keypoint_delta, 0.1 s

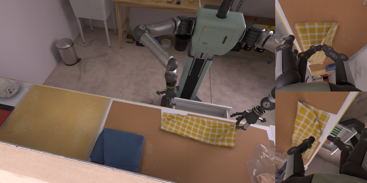R 234 988 659, 13 98 -18, -26 21 94, 34, tips 0 -27 145, 23 103 129, 0 25 146, -23 102 130. L 645 1003 491, -35 93 -13, -21 -21 -95, 0, tips 0 10 145, 23 -78 145, 0 -3 144, -23 -78 145. Base. Camera 1979, 0 79 61, 100 -1 0

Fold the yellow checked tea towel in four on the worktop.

R501501504495500500509499494t500500500i500500500m500501500r500500500 L496488494498500500498500500t500489495i500500500m500512494r500500500 B500500500
